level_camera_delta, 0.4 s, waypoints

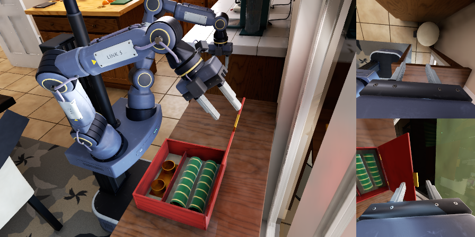R 81 360 477, 57 79 -23, 73 -61 -29, 54. L 161 586 1147, 0 100 0, 93 0 -38, 53. Base. Camera 719, -6 62 78, 100 9 0

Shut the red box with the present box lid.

R517532493500500500500 L500500500
